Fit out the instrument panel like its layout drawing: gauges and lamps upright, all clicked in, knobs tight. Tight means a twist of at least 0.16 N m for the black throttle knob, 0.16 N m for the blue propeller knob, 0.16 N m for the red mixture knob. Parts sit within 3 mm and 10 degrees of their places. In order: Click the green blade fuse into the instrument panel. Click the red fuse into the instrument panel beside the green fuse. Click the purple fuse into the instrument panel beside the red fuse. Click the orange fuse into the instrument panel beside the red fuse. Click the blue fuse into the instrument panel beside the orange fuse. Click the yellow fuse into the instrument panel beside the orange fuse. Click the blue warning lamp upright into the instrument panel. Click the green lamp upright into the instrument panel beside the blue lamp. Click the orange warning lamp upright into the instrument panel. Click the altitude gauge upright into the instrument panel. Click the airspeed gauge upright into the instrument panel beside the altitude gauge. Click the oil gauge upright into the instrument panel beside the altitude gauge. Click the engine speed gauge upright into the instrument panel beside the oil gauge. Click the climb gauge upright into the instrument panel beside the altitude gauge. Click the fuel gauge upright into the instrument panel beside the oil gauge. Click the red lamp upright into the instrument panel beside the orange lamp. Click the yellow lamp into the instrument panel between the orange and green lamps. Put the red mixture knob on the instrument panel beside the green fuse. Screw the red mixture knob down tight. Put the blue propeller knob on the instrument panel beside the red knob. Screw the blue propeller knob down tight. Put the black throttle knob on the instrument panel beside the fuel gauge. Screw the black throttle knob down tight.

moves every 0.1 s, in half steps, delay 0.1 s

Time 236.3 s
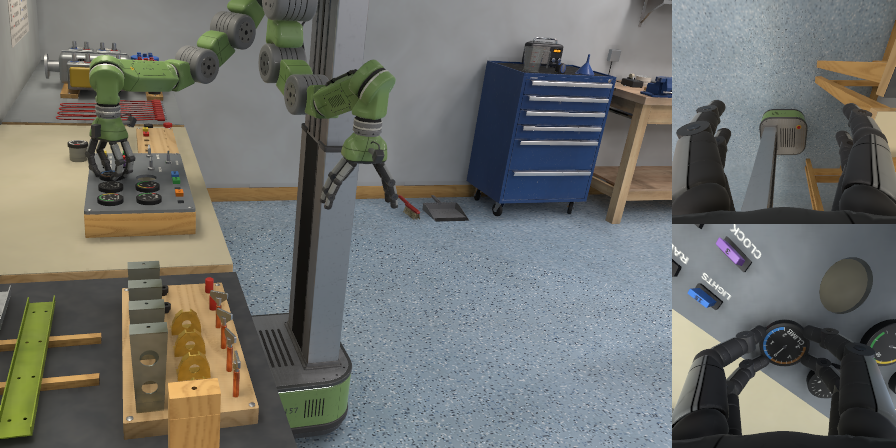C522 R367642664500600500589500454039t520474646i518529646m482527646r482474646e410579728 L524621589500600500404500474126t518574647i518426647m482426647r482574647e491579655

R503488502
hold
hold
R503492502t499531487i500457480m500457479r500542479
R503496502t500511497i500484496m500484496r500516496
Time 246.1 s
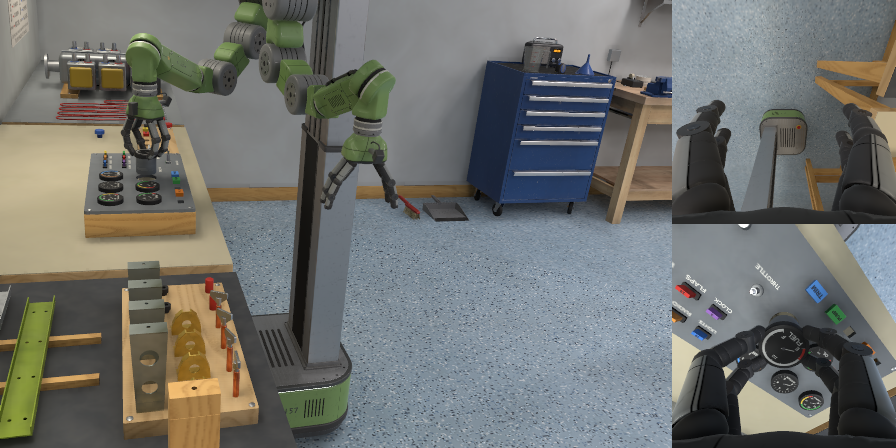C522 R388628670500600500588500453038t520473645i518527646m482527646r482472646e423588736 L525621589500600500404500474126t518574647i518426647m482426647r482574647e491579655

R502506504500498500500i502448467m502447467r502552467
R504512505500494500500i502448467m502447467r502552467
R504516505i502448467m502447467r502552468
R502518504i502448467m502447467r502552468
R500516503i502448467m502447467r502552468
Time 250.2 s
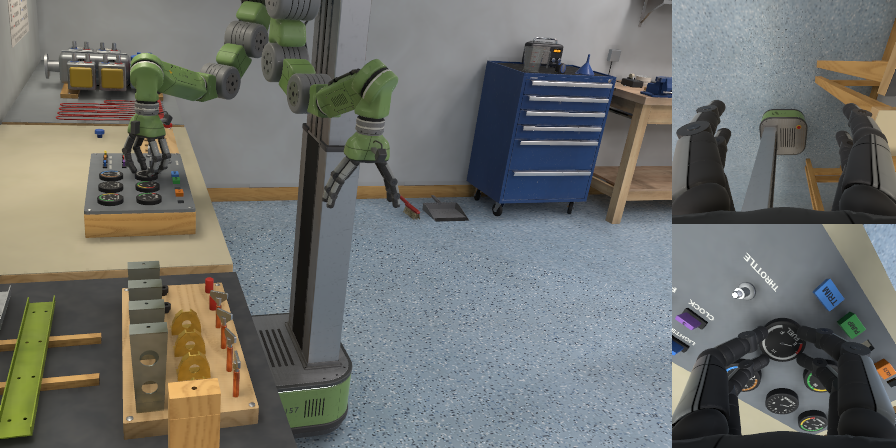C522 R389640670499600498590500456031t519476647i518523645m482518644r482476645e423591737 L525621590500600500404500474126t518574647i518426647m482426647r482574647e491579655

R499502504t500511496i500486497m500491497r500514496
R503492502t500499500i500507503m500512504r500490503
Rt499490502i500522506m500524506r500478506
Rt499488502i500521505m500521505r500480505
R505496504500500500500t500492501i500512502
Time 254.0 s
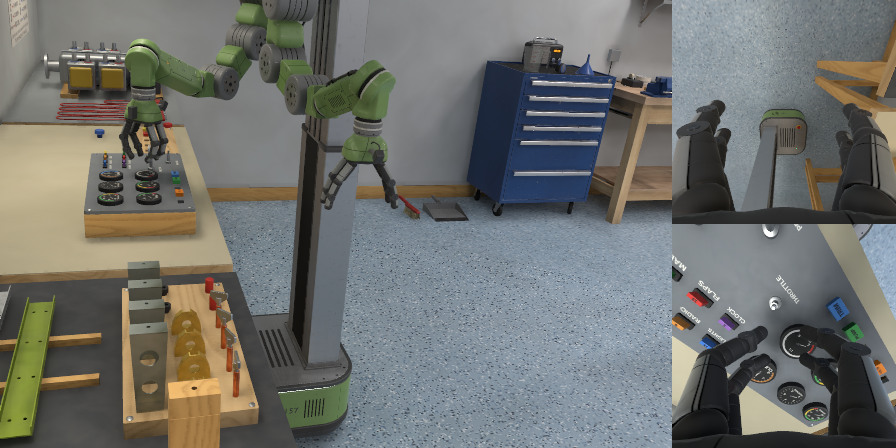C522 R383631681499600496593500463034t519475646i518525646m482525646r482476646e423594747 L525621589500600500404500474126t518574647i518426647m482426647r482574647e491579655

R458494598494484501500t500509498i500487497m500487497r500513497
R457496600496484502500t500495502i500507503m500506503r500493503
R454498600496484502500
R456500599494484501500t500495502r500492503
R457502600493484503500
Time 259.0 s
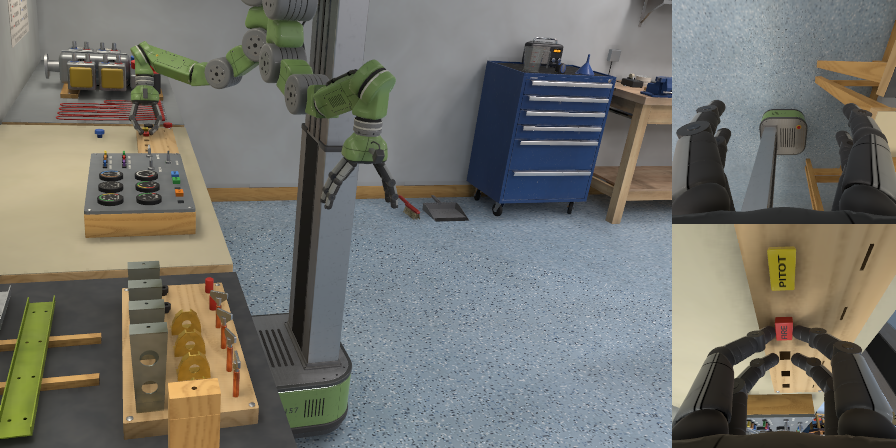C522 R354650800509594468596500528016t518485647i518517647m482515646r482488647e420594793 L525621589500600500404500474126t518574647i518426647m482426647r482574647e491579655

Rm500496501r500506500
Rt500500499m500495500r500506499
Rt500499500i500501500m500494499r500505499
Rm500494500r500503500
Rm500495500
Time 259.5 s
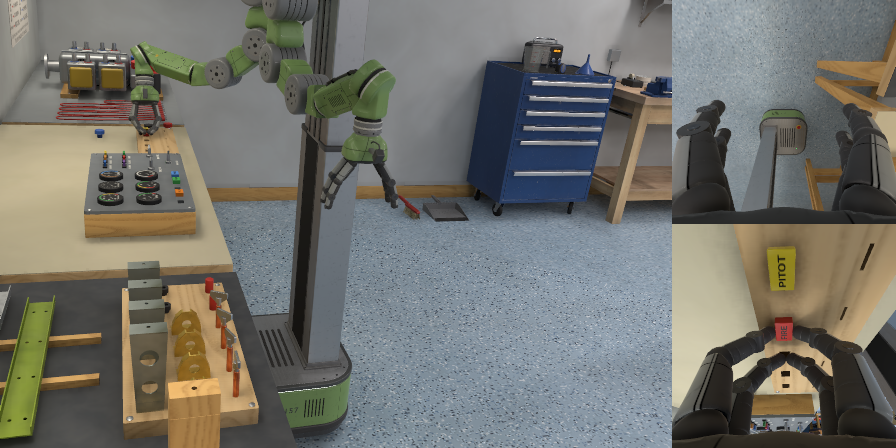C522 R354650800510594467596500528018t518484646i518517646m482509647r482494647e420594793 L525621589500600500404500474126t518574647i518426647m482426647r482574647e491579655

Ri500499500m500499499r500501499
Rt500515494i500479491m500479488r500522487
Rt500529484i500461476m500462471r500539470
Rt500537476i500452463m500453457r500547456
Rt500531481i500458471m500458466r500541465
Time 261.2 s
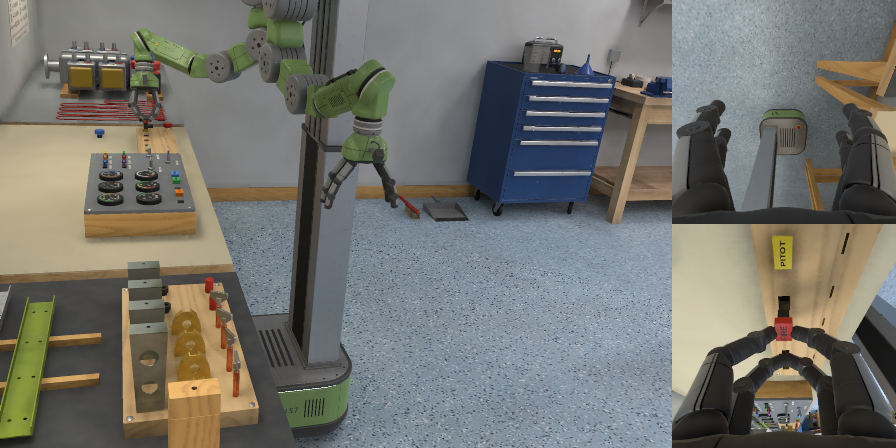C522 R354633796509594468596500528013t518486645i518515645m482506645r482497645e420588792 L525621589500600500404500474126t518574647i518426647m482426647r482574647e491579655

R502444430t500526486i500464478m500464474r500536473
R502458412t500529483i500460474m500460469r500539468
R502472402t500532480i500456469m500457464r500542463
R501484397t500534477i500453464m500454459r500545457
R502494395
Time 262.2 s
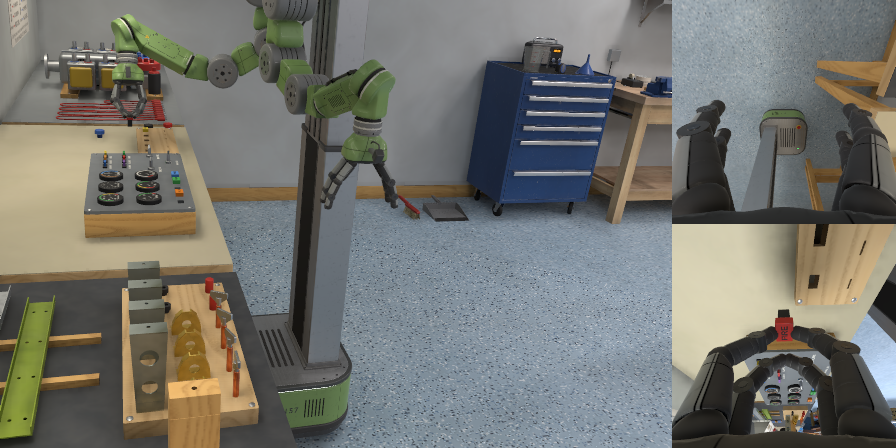C522 R357624741510594468596500528012t519487645i518515645m482506645r482497645e421592777 L524621589500600500404500474126t518574647i518426647m482426647r482574647e491579655

R527498401
R532500402
R538500404
R544498406
R549498409
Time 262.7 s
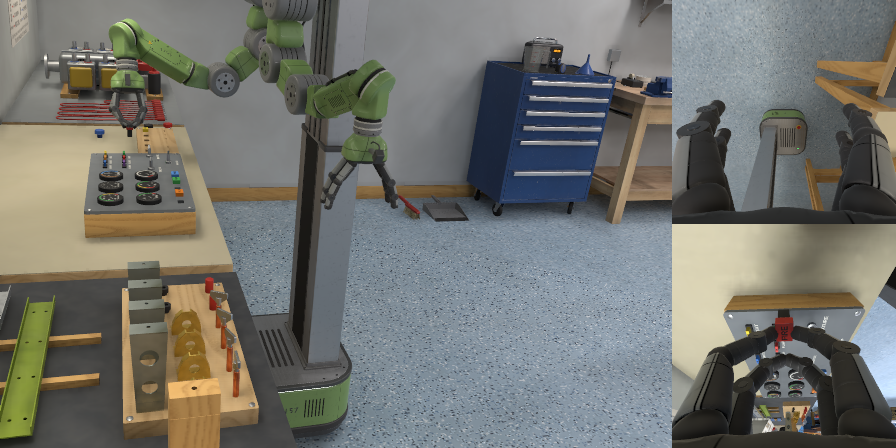C522 R367624714510594468596500528012t519487645i518515645m482506645r482497645e422597769 L524621589500600500404500474126t518574647i518426647m482426647r482574647e491579655

R553498413
R555498414
R556498412
R558500413
R558498413
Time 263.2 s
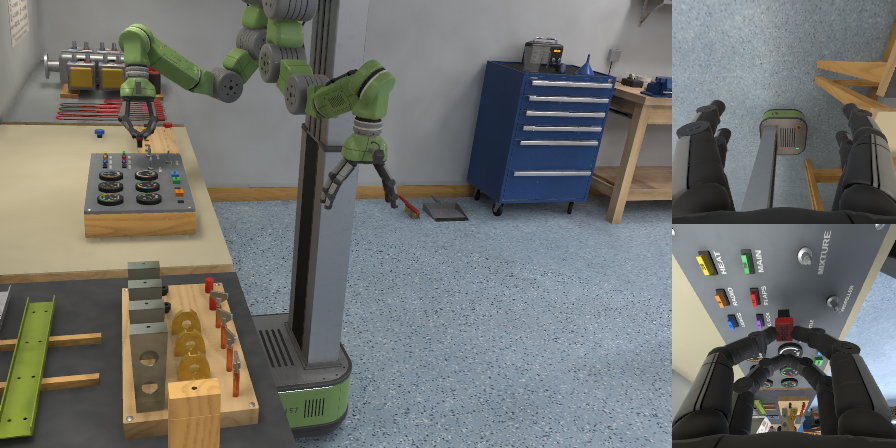C522 R380624692510594468596500528012t519487645i518515645m482506645r482497645e424598761 L525621589500600500404500474126t518574647i518426647m482426647r482574647e491579655

R555498414
R556498412
R556498412
R556498412
R555498414
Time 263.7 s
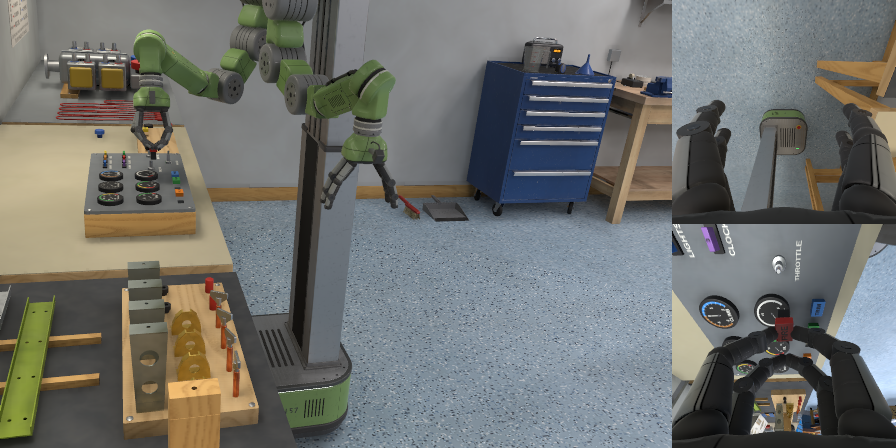C522 R396624667510594468596500528012t519487645i518515645m482506645r482497645e426596748 L525621589500600500404500474126t518574647i518426647m482426647r482574647e491579655

R555498414
R555498414
R556500412
R556502412
R555506414
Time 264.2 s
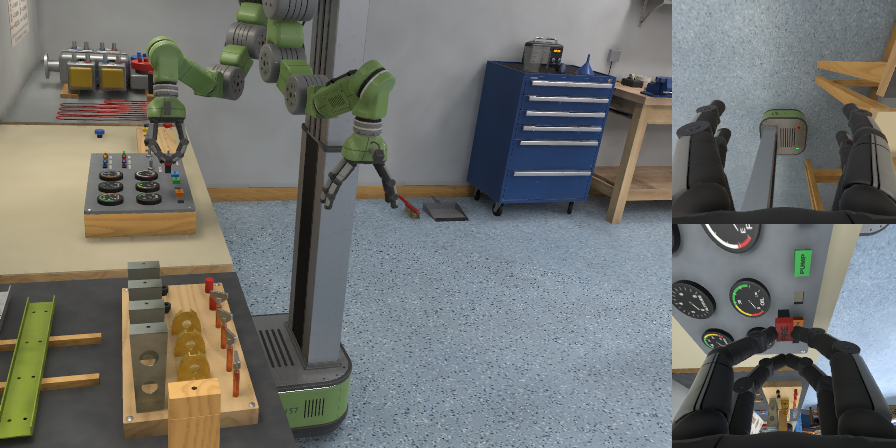C522 R413625640510594468596499528012t519487645i518515645m482506645r482497645e429589732 L525621589500600500404500474126t518574647i518426647m482426647r482574647e491579655

R549512422
R540518438
R528522458
R514524478t500533479i500452463
R505522494
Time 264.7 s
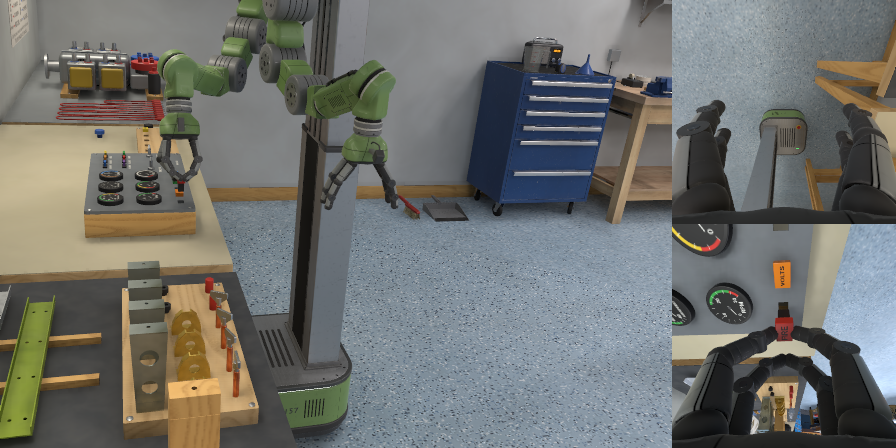C522 R421630627510594468596500528012t519487645i518515645m482506645r482497645e432582722 L525621589500600500404500474126t518574647i518426647m482426647r482574647e491579656

R499514502
R499508504t500531481i500454467m500456463r500543462
Rt500526485i500460474m500462471r500538470
Rt500520490i500467481m500468479r500531478
Rt500514494i500475488m500476486r500523486
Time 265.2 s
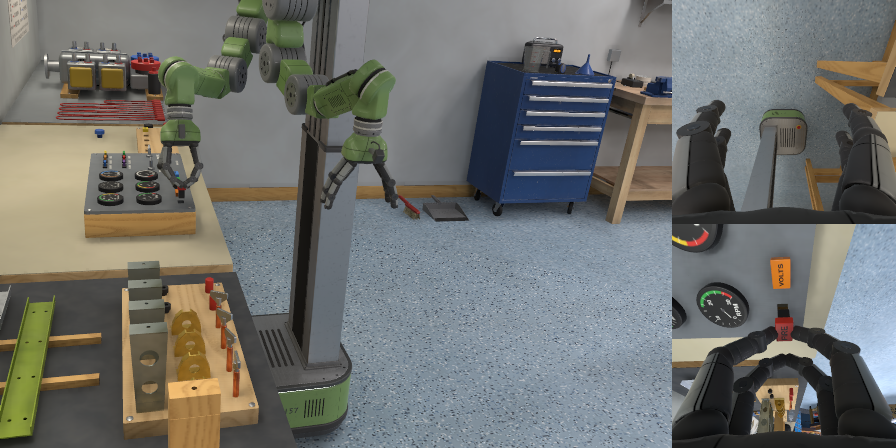C522 R421633627510594467596500528012t519486645i518515645m482506645r482497645e432582722 L525621589500600500404500474126t518574647i518426647m482426647r482574647e491579656

R500500503
hold
hold
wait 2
R502496504
hold
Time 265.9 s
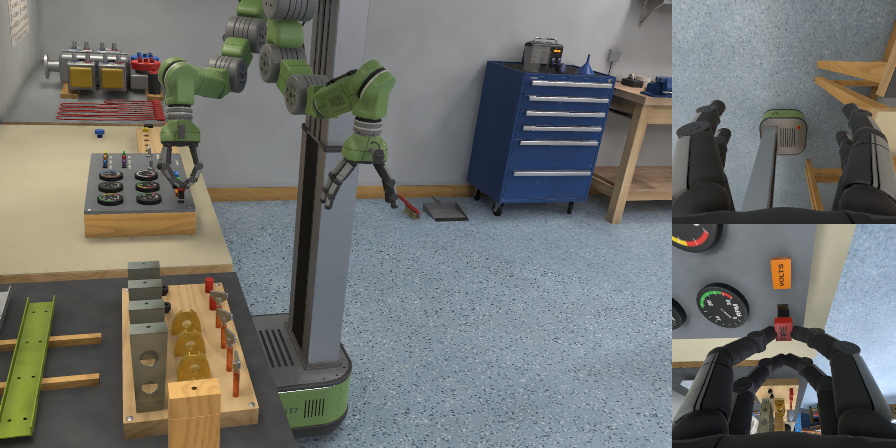C522 R421633627510594467596500528013t519486646i518515645m482507645r482497645e432583722 L525621589500600500404500474126t518574647i518426647m482426647r482574647e491579656

hold
hold
R499506504500498500500
R499514504
R500516503
R502514501
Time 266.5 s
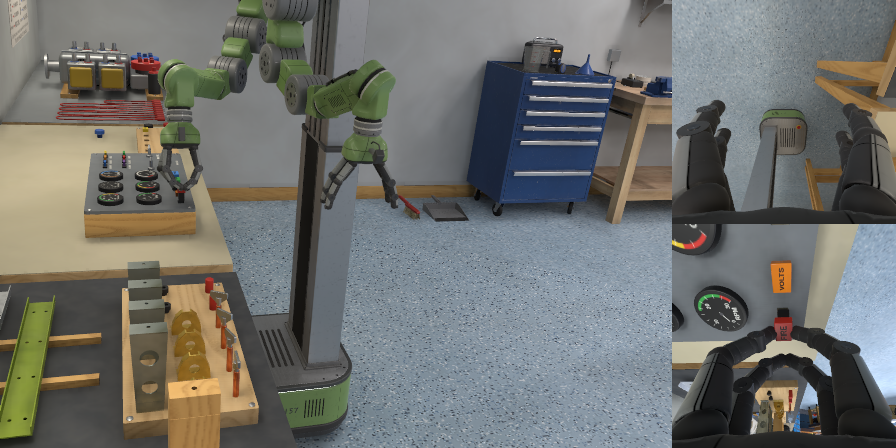C522 R421636627510594468596500529013t519486646i518515645m482507645r482497645e432583723 L525621589500600500404500474126t518574647i518426647m482426647r482574647e491579656

R502512501
R500512503
R502508504
hold
hold
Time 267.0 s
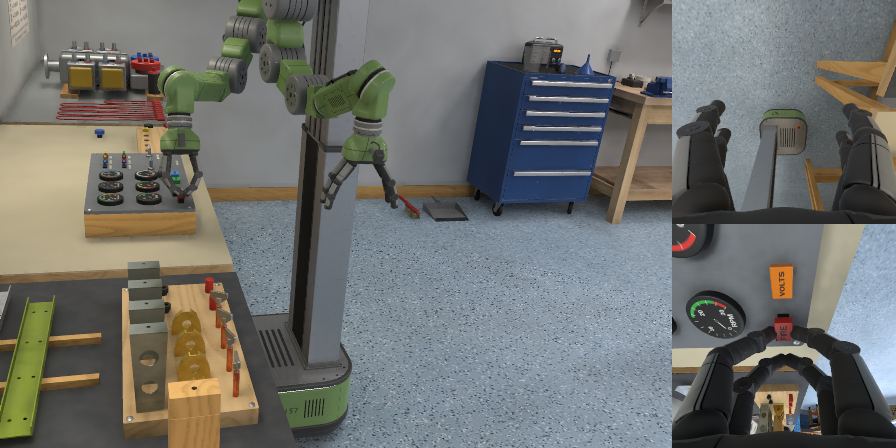C522 R421638627510594468596500529013t519486646i518515645m482507645r482497645e432583723 L525621589500600500404500474126t518574647i518426647m482426647r482574647e491579656

R500506503
R500514503t500512495i500482492m500481490r500519490
R502512504t500504498i500493498m500493497r500507497
R502506504t500499500i500501500m500501500r500499500
Rt500499500
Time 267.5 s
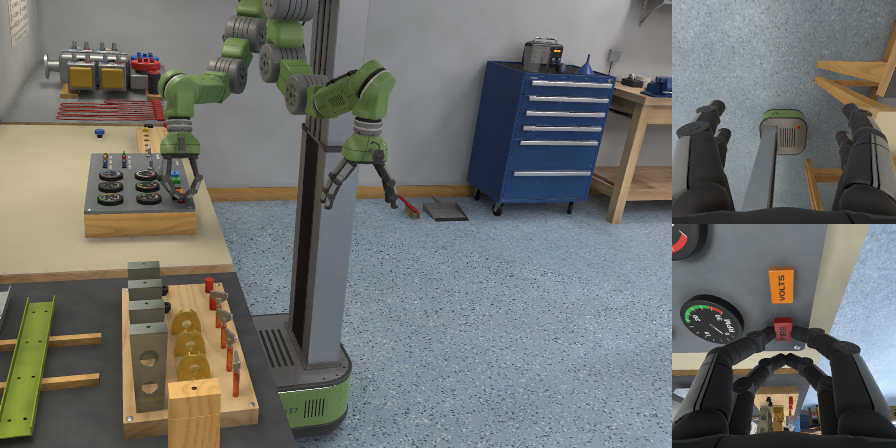C522 R421641627510594468596500529016t519483646i518516646m482508646r482495646e432584723 L525621589500600500404500474126t518574647i518426647m482426647r482574647e491579656

R500498503t500499500i500502500m500501500r500499500
R500498503t500498500i500502500m500502500r500498500
Rt500497500i500503500m500502500r500497500
Ri500502500
Rt500499500m500508500r500492500
Rt500501500r500490500
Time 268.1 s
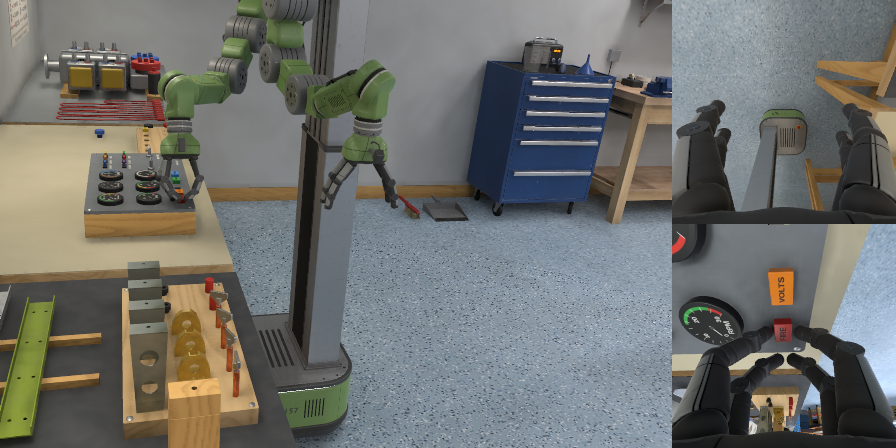C522 R421641627510594468596500529023t519480646i518519646m482514646r482489646e432584723 L525621589500600500404500474126t518574647i518426647m482426647r482574647e491579656

R500496503i500500501r500491501
R500488503m500503501
R499482504t500501501i500499501m500498501r500502501
R499484504t500504501i500495500m500496500r500505500
R502490504i500495500m500494500
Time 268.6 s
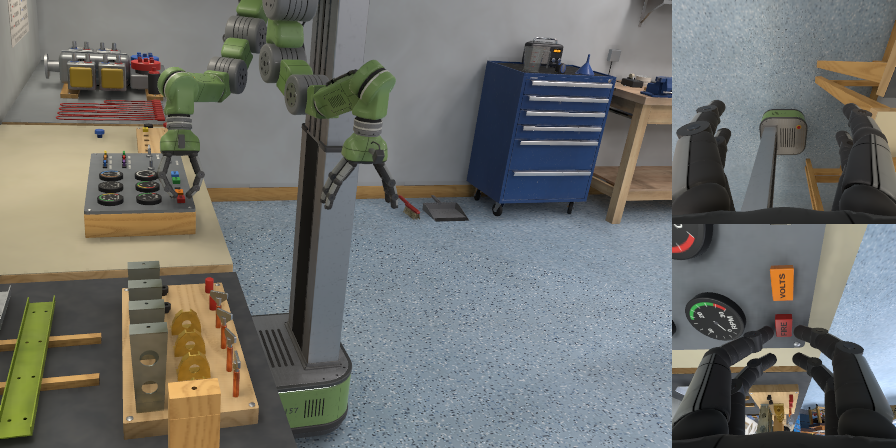C522 R420638627510594467596500529017t519484647i518517647m482515647r482486647e432584723 L525621589500600500404500474126t518574647i518426647m482426647r482574647e491579656

Rt500505500i500495500
Rt500504498i500494498m500494498r500507498
R500502503t500512495i500483493m500483493r500518493
R500504503t500501500i500499500m500501500r500499500
R500512503m500505502r500494502
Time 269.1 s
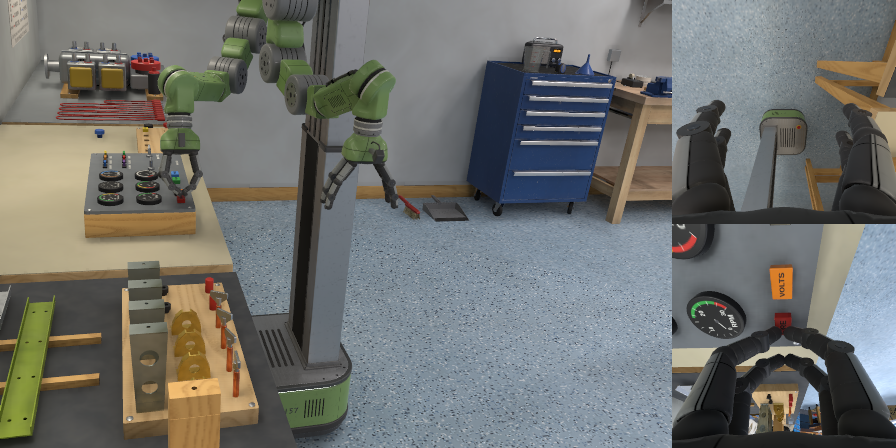C522 R420638627510594467596500529000t519492644i518507644m482508645r482492645e432583723 L525621589500600500404500474126t518574647i518426647m482426647r482574647e491579656

R500520503i500506503
R501530506t500495503i500505503
R502538504t500494503i500506503
R502538504t500493504
R502536504t500492504i500507504
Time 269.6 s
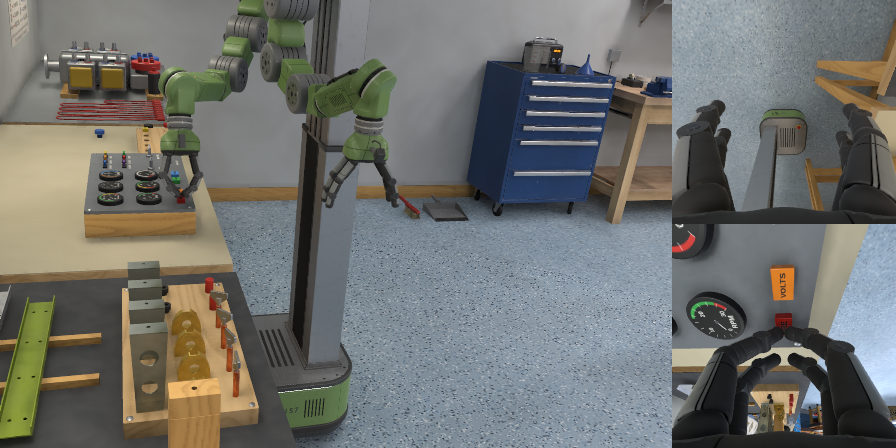C522 R420639627509594467596501529000t518493644i518508644m482512646r482488646e432582722 L525620590500600500404500474126t518574647i518426647m482426647r482574647e491579655

R502524504t500490505i500508505
R501512506t500486505i500512505m500504500r500497500
R501504506t500480504i500518504m500507500r500493500
R499498504t500479504i500521504
Rt500497499i500521504
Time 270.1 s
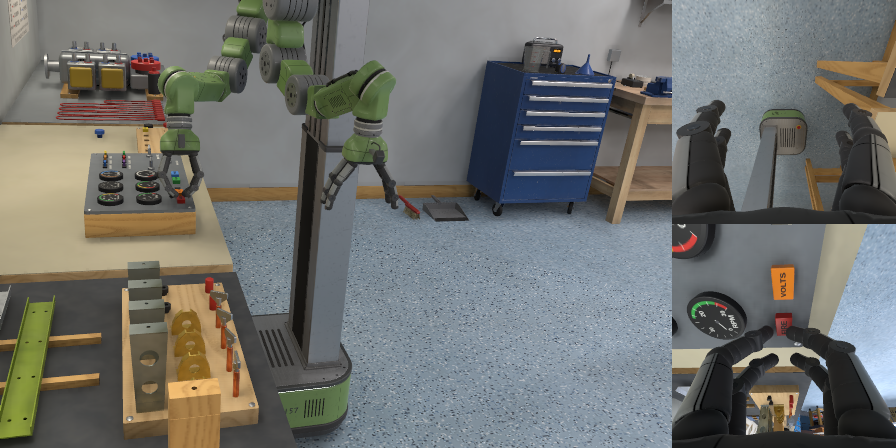C522 R420639627510594468596500529029t518474649i518519647m482517646r482483646e432583722 L525621588500600500404500474126t518574647i518426647m482426647r482574647e491579655

R502496504t500506498i500505500
Ri500495498
R502498504t500504499i500492498
R500508503i500494499
R500516503t500503500m500497500r500503500
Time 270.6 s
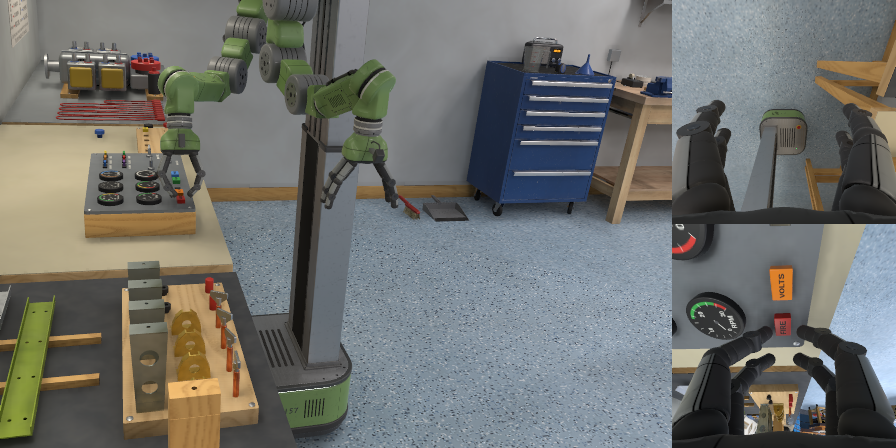C522 R420640627510594468596500529023t518481646i518520647m482519647r482481647e432584723 L525621589500600500404500474126t518574647i518426647m482426647r482574647e491579656

R500512503t500505500i500495500m500495500r500505500
R502504501i500495500r500505500
Rt500499500i500495500m500495500r500505500
R502502504t500499500i500498500m500495500r500505500
Ri500500499m500495500r500505500
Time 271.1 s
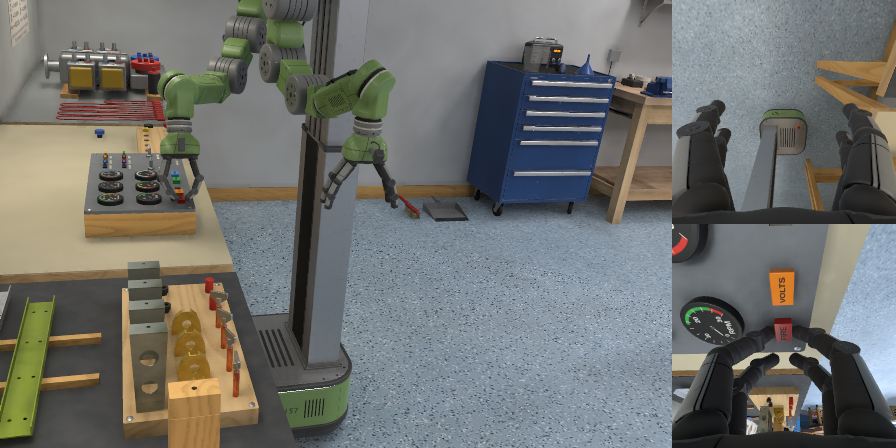C522 R421641627510594467596500529018t518482647i518516647m482512647r482488647e432584723 L525621589500600500404500474126t518574647i518426647m482426647r482574647e491579656

Ri500501500m500495500r500505500
Rm500495500r500505500
Rm500495500r500505500
Rt500514494i500480491m500481489r500519489
Rt500528485i500461477m500464473r500536473
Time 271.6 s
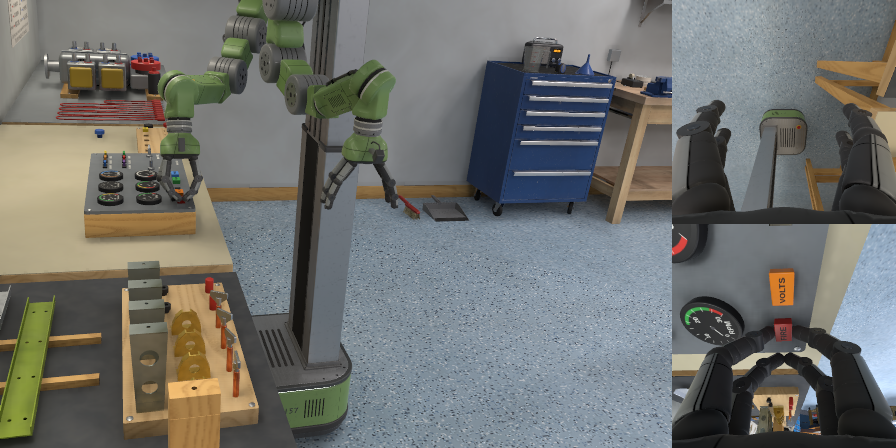C522 R420641627510594468596500529014t518485646i518515646m482505646r482495646e432584723 L525621589500600500404500474126t518574647i518426647m482426647r482574647e491579656

Rt500537475i500451461m500454456r500546456
Ri500452463m500456459r500545459
Rt500531481i500457470m500460467r500540467
Rt500525487i500464478m500466476r500534476
R502494504t500519491i500471485m500474483r500527483
R500488503t500522489i500468482m500470480r500530480
Rt500526486i500463477m500466475r500534475
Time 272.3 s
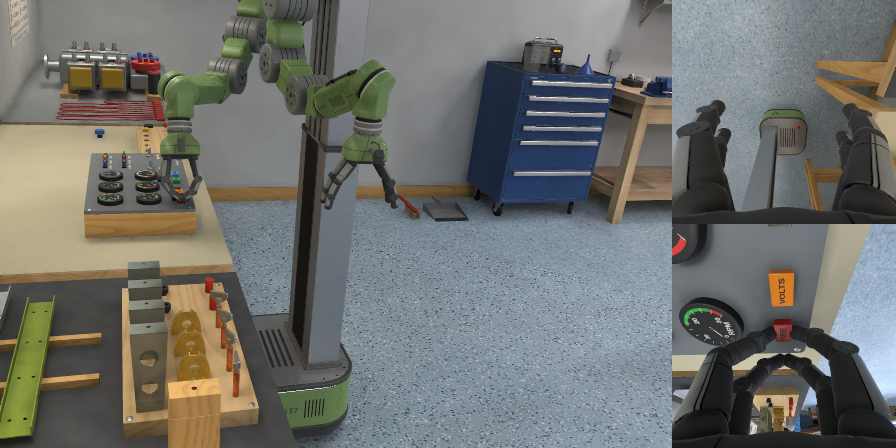C522 R420641627510594468596500529013t518485645i518514645m482505645r482495645e432584723 L525621589500600500404500474126t518574647i518426647m482426647r482574647e491579656

Rt500530483i500459473m500462470r500538470
Rt500533480i500455468m500458465r500542465
Rt500536476i500452462m500455459r500544459
Rt500528484i500461474m500463472r500537472
R502494504t500510496i500485494m500486493r500514493
R502498504t500499500i500501500m500501500r500500501
Rt500499500i500501500m500501500r500499500
